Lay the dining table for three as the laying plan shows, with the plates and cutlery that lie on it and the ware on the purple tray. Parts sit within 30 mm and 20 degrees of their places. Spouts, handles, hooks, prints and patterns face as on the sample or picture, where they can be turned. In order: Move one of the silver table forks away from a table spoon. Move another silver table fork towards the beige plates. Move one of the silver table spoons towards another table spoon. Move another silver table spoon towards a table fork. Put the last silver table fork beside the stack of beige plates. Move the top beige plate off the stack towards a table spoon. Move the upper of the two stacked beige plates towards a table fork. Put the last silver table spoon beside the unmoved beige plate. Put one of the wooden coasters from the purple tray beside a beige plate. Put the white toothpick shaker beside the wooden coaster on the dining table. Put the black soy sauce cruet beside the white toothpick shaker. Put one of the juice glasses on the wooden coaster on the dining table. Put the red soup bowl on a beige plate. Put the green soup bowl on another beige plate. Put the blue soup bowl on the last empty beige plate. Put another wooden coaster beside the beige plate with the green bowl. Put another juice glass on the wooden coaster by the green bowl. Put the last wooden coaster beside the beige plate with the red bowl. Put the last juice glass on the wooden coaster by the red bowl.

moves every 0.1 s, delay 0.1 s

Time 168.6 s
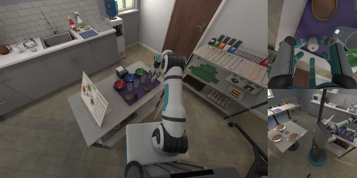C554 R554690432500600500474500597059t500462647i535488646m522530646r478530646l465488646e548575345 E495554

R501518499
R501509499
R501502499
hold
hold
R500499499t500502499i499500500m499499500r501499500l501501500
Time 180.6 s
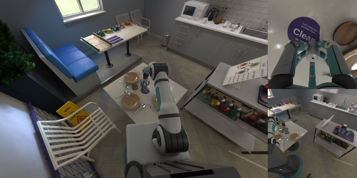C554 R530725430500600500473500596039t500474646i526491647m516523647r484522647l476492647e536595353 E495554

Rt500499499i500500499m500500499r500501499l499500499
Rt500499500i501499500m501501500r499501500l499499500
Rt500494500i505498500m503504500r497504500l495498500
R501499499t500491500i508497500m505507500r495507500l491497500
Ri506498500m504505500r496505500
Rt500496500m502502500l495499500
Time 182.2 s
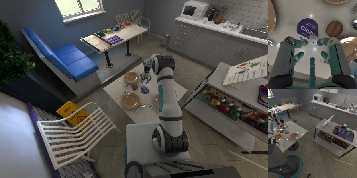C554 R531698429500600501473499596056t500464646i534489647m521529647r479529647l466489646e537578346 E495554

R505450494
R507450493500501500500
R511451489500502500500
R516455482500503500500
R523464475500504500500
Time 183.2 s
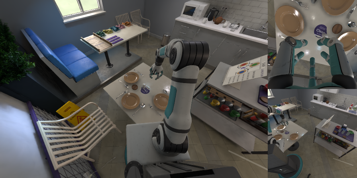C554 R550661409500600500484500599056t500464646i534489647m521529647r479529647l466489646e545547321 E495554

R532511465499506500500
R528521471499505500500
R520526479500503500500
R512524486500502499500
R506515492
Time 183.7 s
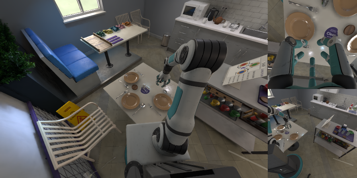C554 R566671392499600500494500600056t500464646i534489647m521529647r479529647l466489646e551543315 E495554

R502506496
hold
hold
hold
B501498497
B505494491
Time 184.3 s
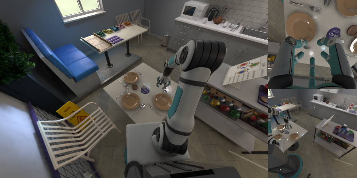C554 R567674391500600500494500600056t500464646i534489647m521529647r479529647l466489646e552544316 E495554

R501499500 B511488481
B516482472
B520475463
B524470454
B528465446
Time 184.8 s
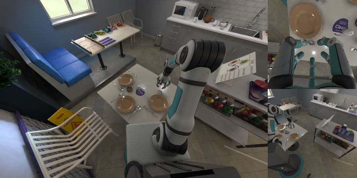C554 R567674391501600500494500600056t500464646i534489647m521529647r479529647l466489646e553544316 E495554

B531461440
B534456434
B537453429
B538450425
B539448422
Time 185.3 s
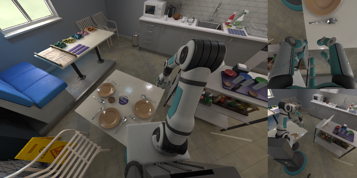C554 R567674391501600500494500600056t500464646i534489647m521529647r479529647l466489646e557544318 E495554

B540447420
B541446419
B541446420
B540448422
B538450425
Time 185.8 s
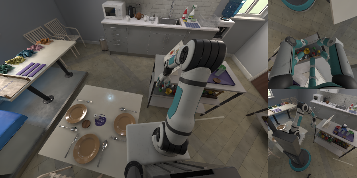C554 R567674391500600500494500600056t500464646i534489647m521529647r479529647l466489646e552544315 E495554

B536453428
B533456433
B531460439
B528465446
B524470454
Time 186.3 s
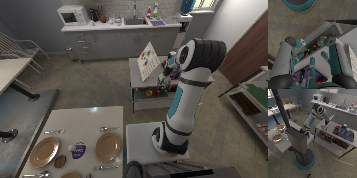C554 R567674391500600500494500600056t500464646i534489647m521529647r479529647l466489646e552544315 E495554

B520476462
B516482471
B511487480
R498499499500500500500 B506493489
B504498497
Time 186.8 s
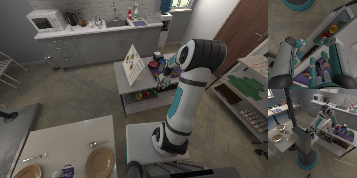C554 R567674391500600500494500600056t500464646i534489647m521529647r479529647l466489646e551544315 E495554

B509499500
B519497500
R501501502 B529495500
B538494500
B543493500
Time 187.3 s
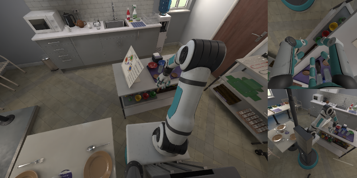C554 R567673392500600500494500600056t500464646i534489647m521529647r479529647l466489646e552544319 E495554

B546493499
B546492499
B544493500
B540494500
B534495499
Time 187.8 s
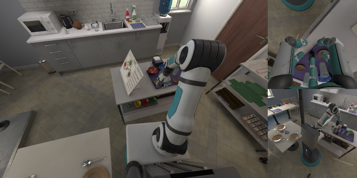C554 R567674391500600500494500600056t500464646i534489647m521529647r479529647l466489646e552544316 E495554

B526495499
B517497500
hold
hold
hold
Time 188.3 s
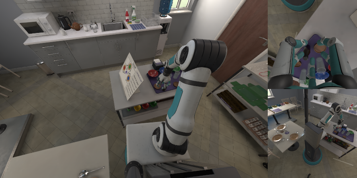C554 R567674390500600500494500600056t500464646i534489647m521529647r479529647l466489646e552544314 E495554

hold
hold
hold
hold
hold
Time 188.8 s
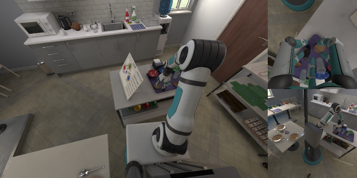C554 R567674391500600500494500600056t500464646i534489647m521529647r479529647l466489646e552544316 E495554

R510499505t500498500i502500500m501501500r499502500l498499500
R521499512
R531500518r499501500
R535500520
R531499517
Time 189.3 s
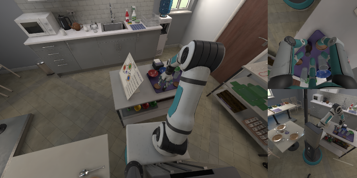C554 R573674395500600500494500600059t500462646i536489647m522530647r478530647l464488646e555547320 E495554

R522499512
R511499506
hold
hold
hold
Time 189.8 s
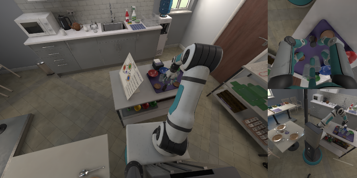C554 R584674402500600500494500600060t500462646i536489647m522530647r478530647l464488646e560551323 E495554

hold
R500509499
R500520499
R500528499
R500531499
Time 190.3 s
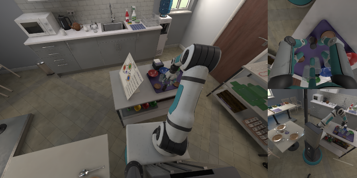C554 R584677402500600500494500600060t500462646i536489647m522530647r478530647l464488646e560553326 E495554

R500532499
R500531499
R500526498
R500519498
R500509499
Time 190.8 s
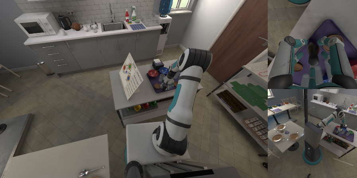C554 R584695402500600500494500600060t500462646i536489647m522530647r478530647l464488646e563561332 E495554

R500502499
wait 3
Rt500501500i498500500m498498500r501499500l501500500
Rt500505500i494501500m496495500r503496500l504502500
Rt500508500i491503500m494493500r505493500l508503500
Rt500510500i490503500m493491499r506491500l510503500
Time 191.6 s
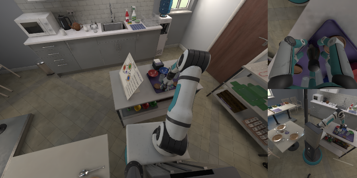C554 R584698402500600500494500600058t500463646i535489647m522529647r478530647l464488646e563563334 E495554

Rt500511500i489504500m493491499r507491500l511503500
Rt500511500i489504500m500500499r507490500l511504500
Rt500502500i493502499m500499499r501499499l506502500
Rt500503498i493502496m495493497r504494496l505502497
Rt500507495i488503492m491487494r508488492l510503493
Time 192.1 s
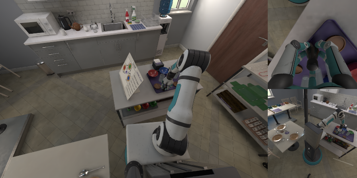C554 R584698402500600500494500600038t500474648i525493649m516523647r484522649l475492648e563563334 E495554

Rt500510494i484504490m489486492r510485491l514504491
R500497499i485505492m491488493r510487492
R500488499
R500477499t500509496l514505494
R500465499i486504493
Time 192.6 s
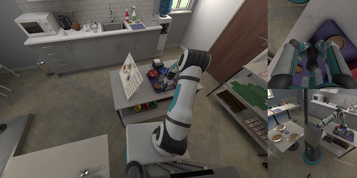C554 R584696402500600500494500600036t500474646i524492647m515520646r484521647l475491646e563562333 E495554

R500457499
R500454499
R500457499
R500465500
R500475500
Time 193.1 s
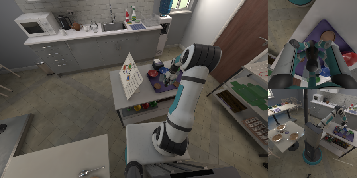C554 R584677402500600500494500600036t500474646i524492647m515520646r484521647l475491646e560552324 E495554

R500487499
R500495499
hold
hold
hold
B494503501
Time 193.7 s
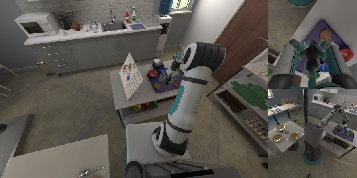C554 R584668402500600500494500600036t500474646i524492647m515520646r484521647l475491646e559549321 E495554

B484507503
Rm492489494r511488493l514506493 B473512505
B463516507
B455519508
B448522509
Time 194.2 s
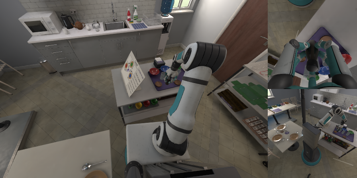C554 R584669401500600500494500600036t500474646i524492647m515520646r484521647l475492646e558549319 E495554

B444524510
B442525511
B441525511
B443524511
B448522510
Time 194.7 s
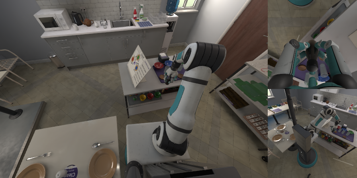C554 R584668402500600500494500600036t500474646i524492647m515520646r484521647l475492646e558549318 E495554

B454520509
B461517507
B471513506
B482508504
B492504502
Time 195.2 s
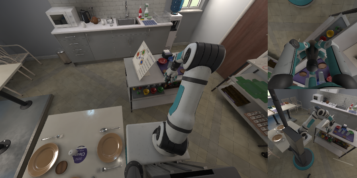C554 R584668403500600500494500600036t500474646i524492647m515520646r484521647l475492646e559549321 E495554

B497502504
B496503511
B491507520
B487510530
B483513538
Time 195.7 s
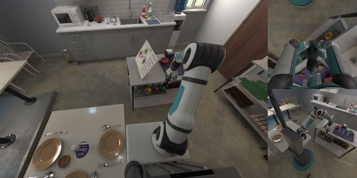C554 R584669402500600500494500600036t500474646i524492647m515520646r484521647l475492646e558549320 E495554

B479515546
B476518553
B474519560
Rm491490495r511488492 B471521565
B469522570
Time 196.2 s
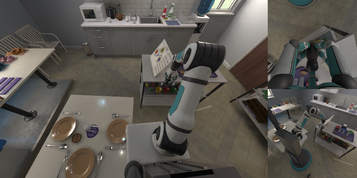C554 R584669402500600500494500600036t500474646i524492647m515520646r484521647l475492646e559549321 E495554

B467524575
B466524578
B464525580
B464525581
B464525581
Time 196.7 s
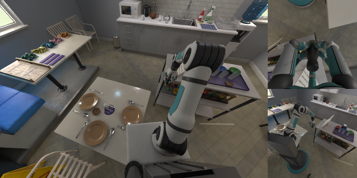C554 R584669402500600500494500600036t500474646i524492647m515521647r485521647l475492646e559549320 E495554

B464525580
B465525578
B467524575
B469522571
B471521567
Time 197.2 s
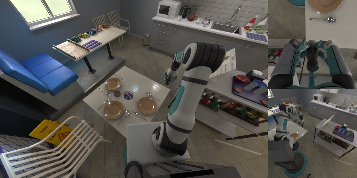C554 R584668402500600500494500600036t500474646i524492647m515521647r485521647l475492646e556549320 E495554

B473519561
B476517554
B479515547
B483513540
B487511531
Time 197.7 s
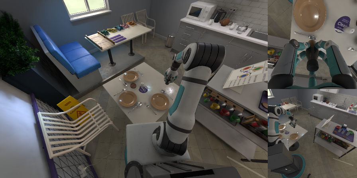C554 R584668402500600500494500600036t500474646i524492647m515521647r485521647l475492646e559549321 E495554

B491508522
B494504514
hold
R502499499
hold
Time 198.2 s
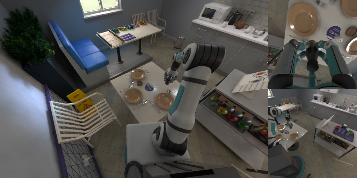C554 R584668402500600500494500600036t500474646i524492647m515521647r485521647l475492646e559549322 E495554

hold
hold
R493507504500496500500
R486518511500492500500
R479527518500489500500
